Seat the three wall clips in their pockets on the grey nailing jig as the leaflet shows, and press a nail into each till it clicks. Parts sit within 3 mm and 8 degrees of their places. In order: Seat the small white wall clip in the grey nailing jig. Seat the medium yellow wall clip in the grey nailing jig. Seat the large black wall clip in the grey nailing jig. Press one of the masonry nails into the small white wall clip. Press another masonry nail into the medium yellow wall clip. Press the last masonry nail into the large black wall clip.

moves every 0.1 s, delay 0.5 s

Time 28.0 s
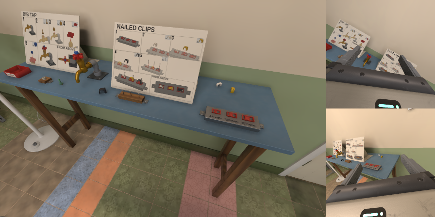C544 R621548274477507597597497523110e590587182 L395502326512507599597477490110e387569259 E512544

hold
B500500503
B500500511
B501500522
B501500533
R500500501 L499500500 B501500542
L499500499 B501500551
R499500501 B501500559
B502500565
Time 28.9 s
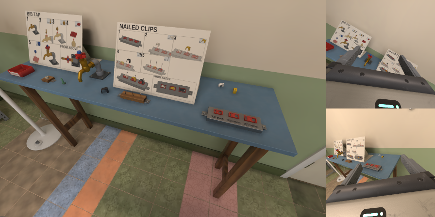C544 R621548274477507597597497523110e590587181 L394502326512507599597477490110e387569260 E512544

L499500499 B502500570
B502500574
B502500576
B502500577
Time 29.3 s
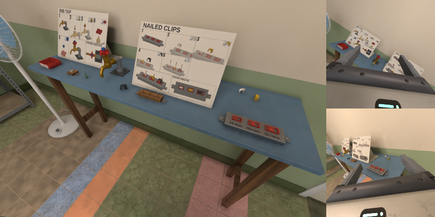C544 R621548274477507597597497523110e589587180 L394502325512507599597477490110e388569262 E512544

B502500576
B502501573
B501501568
B501500563
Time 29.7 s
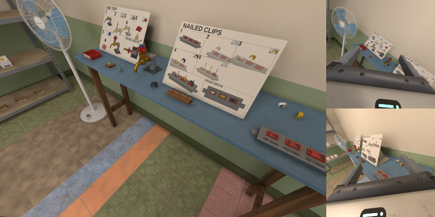C544 R621548274477507597597497523110e589587179 L394502325512507599597477490110e388569263 E512544

B501500556
B502500548
L501500501 B501500538
R501500499 L501500501 B501500529
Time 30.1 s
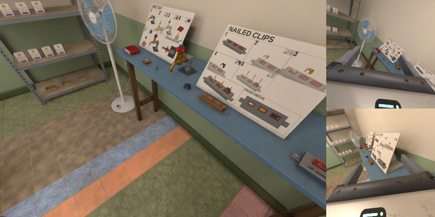C544 R621548274477507597597497523110e589587180 L394502325512507599597477490110e388569262 E512544

B500500518
L501500501 B500500508
R500500499 L501500501
hold
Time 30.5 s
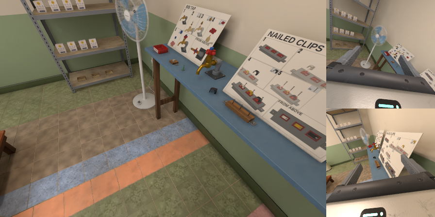C544 R621548274477507597597497523110e590587181 L394502325512507599597477490110e388569261 E512544

hold
hold
E494500
E473500
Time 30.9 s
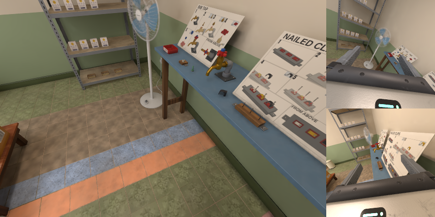C544 R621548274477507597597497523110e590587182 L395502326512507599597477490110e387569260 E512544

E441500
E407500
E382500
E370500
E374500
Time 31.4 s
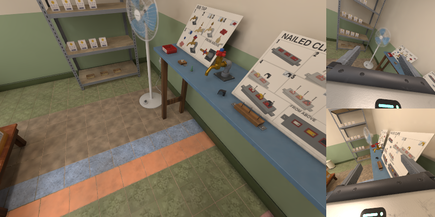C544 R620548275475507597597497525110e591587183 L393502324510507599597477492110e386569258 E511544

E393500
E424500
hold
hold
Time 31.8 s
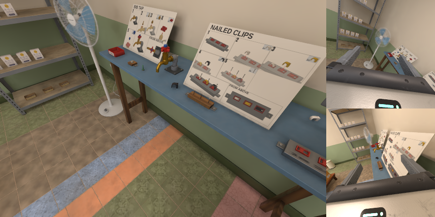C544 R592548318439507579579497561110e601587222 L364502273470507595592477531110e384569210 E488544

hold
hold
hold
hold
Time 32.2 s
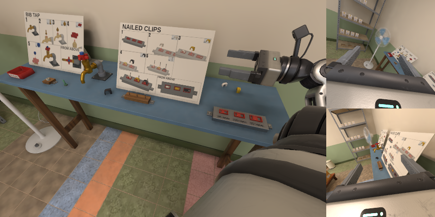C544 R544548348411507545545497589110e593587265 L357502209432507573570477567110e403569160 E462544

hold
R503502505504502491500
R506504510508505481495
R509505515512508473500
R513507520515509466495
R518507525519511460500
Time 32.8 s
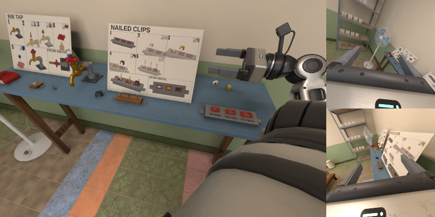C544 R539548350410507542542497591110e592587269 L358502204429507570568477570110e405569157 E460544

R522506529522511456493
R524504531523511455500
R525502532524510455493
R525500532525507455500e510481506
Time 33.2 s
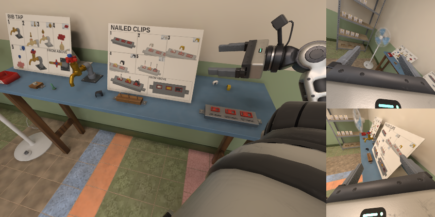C544 R543550355420528552544470585100e597581271 L358502204429507570568477570110e405569157 E460544

R524500531526505455493e508484502
R524501529526503454500e504493498
R523501527525501454492e497507496
R521502524524498454500e496510493
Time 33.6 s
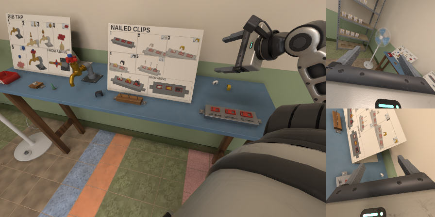C544 R552552368458549577519422560086e605570276 L358502204429507570568477570110e405569157 E460544

R518504522523496453493e499506490
R514506519522494452500e499504491
R509506516520491451494
R504506514519489451500
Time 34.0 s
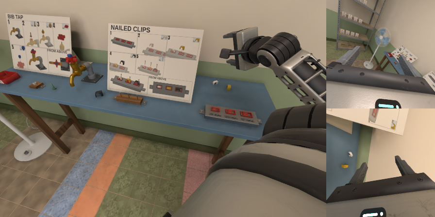C544 R563552382492531595460412525071e609563278 L358502204429507571568477570110e405569157 E460544

R501506512518488451496
R498508510516487451500
R496509508515486451500
R495509506514485451500
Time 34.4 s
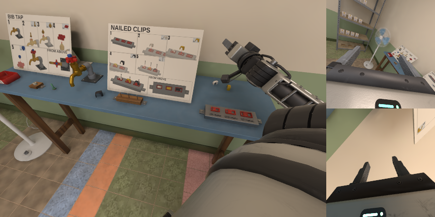C544 R570553391495499600409459495058e608566275 L358502204429507571568477570110e405569157 E460544

R494510505513484451500
R495510504512483451500
R496510503511482451497
R497513502511481451500
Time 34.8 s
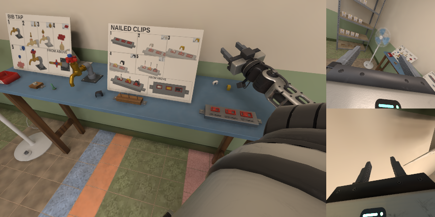C544 R570556396469486594410537476054e605571275 L358502204429507571568477570110e405569157 E460544

R498514502510480451500
R499517502508480451500
R500520503506479452500
R501524504504478452500
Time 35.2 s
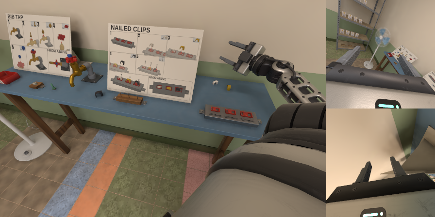C544 R568561398441504581469591473054e604570282 L358502204429507571568477570110e405569157 E460544

R502527506502478453500e492475529
R503529506500480457500
R505529506499482462500
R505528505498484467500
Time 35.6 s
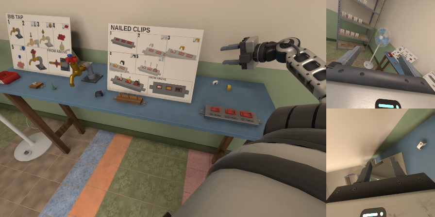C544 R567568399435542564547588490051e607556292 L358502204429507571568477570110e405569157 E460544

R505525505498486472500
R504522503498490480500
R503519502499494488500
R502515501500497495500
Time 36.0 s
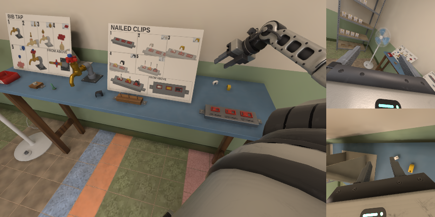C544 R568580402460579547591537515051e605544304 L358502204429507570568477570110e405569157 E460544

R500510500
R500505499
R500502500
hold
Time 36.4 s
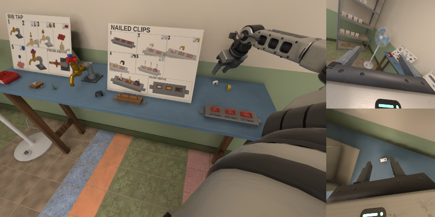C544 R570591404484591539594503533051e600535313 L358502204429507570568477570110e405569157 E460544

hold
hold
R499507503
R498515505
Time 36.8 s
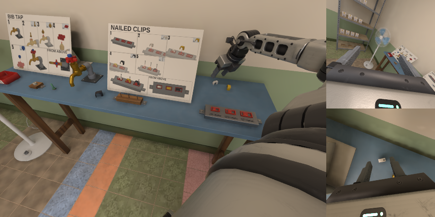C544 R571595404486591539594500535051e599534314 L358502204429507570568477570110e405569157 E460544

R499519505500501499500
R500518503
R500512501
R500507500
R500505500e497496503
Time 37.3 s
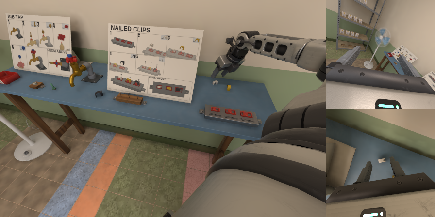C544 R571596404485591539594500534051e598533315 L358502204429507570568477570110e405569157 E460544

R500505500500500500460e497495503
R500504500500500500460e497496502 Le500500501
R500502500500500500460
hold
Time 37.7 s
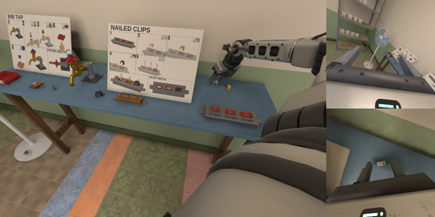C544 R570603406487591539594499534051e595531318 L358502204429507570568477570110e405569157 E460544

hold
hold
hold
hold
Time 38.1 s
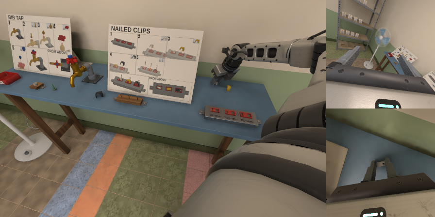C544 R570606406487591539594499534025e594530319 L358503204429507570568477570110e406570157 E460544

R500496500
R500491498
R498488492499501500500e511513488
R495488485499504500500e515526481
R493489474500507500500
R491490465500510500500
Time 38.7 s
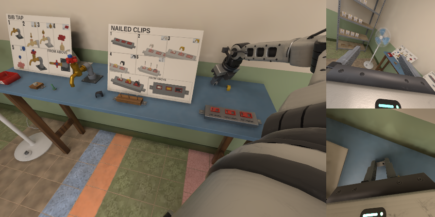C544 R570606406487591539594499534025e594530319 L358502204429507570568477570110e406570157 E460544

R491493458500513500500
R490496454500515500500
R489497453500516500500
R488497453499516500500
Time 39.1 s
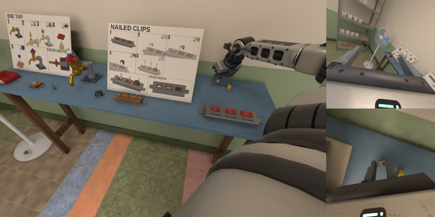C544 R569599401488591539595500530025e599535314 L358501204429507570568477570110e405569157 E460544

R488496454499515500500
R489496456499514500500
R490497460499512500500
R491499465498509500500
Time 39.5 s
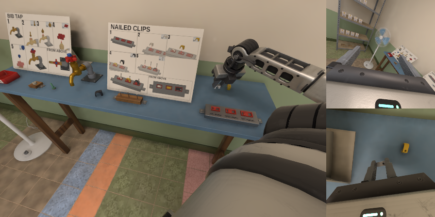C544 R565596382496591542600500509025e605550300 L358501204429507570568477570110e405568157 E460544

R492502472498507500500
R494504479499505500500
R496507487e501497496
R498508494499501500500e501496498
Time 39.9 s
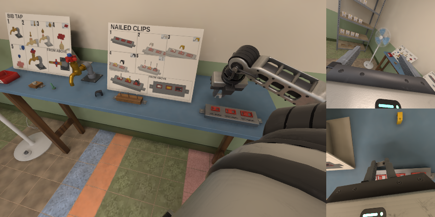C544 R560594363506591542599500487025e608557291 L358501204429507570568477570110e405568157 E460544

R499506498
R500502500
hold
hold
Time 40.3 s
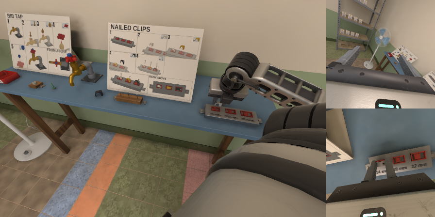C544 R557594351510591541597500477025e608559287 L358501204429507570568477570110e405569157 E460544

hold
R500504503
R500508506500500499500
R499508505
R500506502
